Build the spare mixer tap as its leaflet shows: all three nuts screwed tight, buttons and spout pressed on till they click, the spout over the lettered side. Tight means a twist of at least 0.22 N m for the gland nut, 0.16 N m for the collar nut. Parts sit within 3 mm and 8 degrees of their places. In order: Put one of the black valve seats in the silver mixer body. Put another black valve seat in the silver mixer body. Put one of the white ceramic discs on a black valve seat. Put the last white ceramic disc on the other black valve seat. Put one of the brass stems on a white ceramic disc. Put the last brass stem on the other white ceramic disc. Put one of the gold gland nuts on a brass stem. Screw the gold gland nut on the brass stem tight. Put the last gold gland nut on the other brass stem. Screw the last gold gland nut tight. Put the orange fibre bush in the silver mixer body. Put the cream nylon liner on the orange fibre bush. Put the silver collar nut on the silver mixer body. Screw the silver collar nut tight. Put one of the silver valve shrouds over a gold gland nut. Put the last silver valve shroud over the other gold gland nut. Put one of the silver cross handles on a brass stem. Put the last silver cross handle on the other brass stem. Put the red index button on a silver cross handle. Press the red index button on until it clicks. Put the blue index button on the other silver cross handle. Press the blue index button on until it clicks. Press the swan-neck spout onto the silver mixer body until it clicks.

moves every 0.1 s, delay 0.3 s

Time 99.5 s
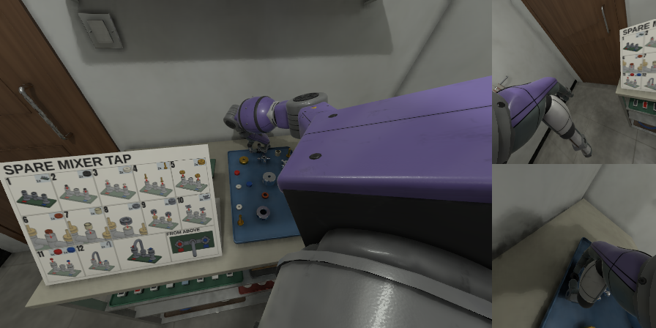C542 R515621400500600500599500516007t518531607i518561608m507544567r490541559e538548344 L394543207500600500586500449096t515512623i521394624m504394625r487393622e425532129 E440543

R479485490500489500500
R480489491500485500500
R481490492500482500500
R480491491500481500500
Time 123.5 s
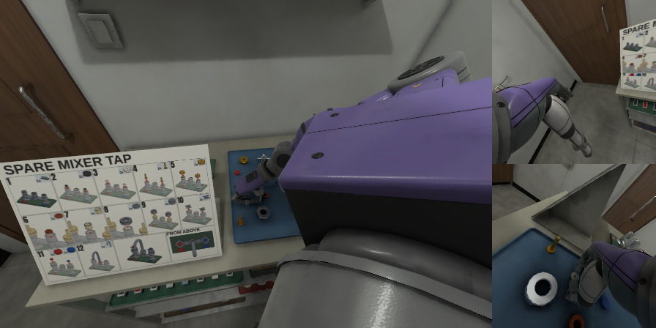C542 R501622331500600500400500493006t517532606i518561608m506544568r490541559e581527326 L394543207500600500586500449096t515512623i521394624m504394625r487393622e425532129 E440543

R492469507500507500500
R484464515500510500500
R475466522500512500500e498506503
R468470530500515500500
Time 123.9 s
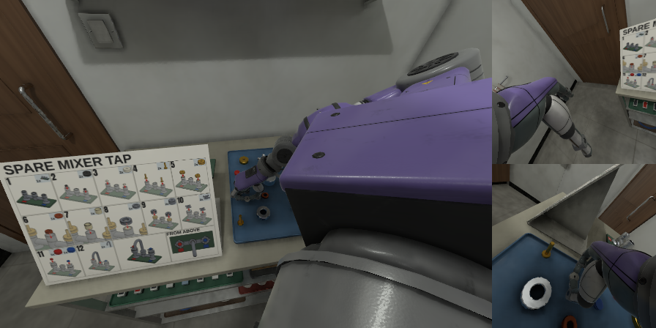C542 R500616332500600500400500497006t518532606i518561608m506544565r490541559e583526324 L394543207500600500586500449096t515512623i521394624m504394625r487393622e425532129 E441543

R465474533500517500500
R462477535500518500500
R460479536500517500500
R459481537500517500500
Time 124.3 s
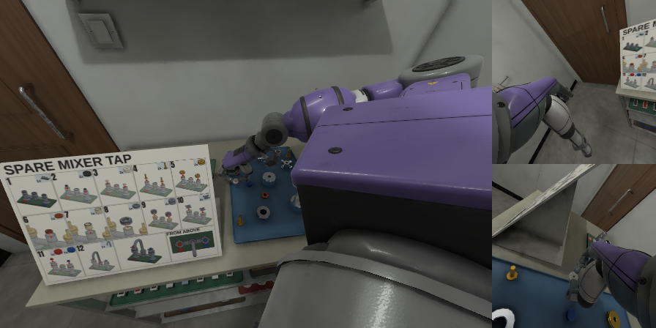C542 R490603342500600500401500515006t518532606i518561608m506544565r490541559e582527325 L394543207500600500586500449096t515512623i521394624m504394625r487393622e425532129 E440543

R459483538501517500500
R462488536501518500500
R464493533501519500500
R466503531501517500500
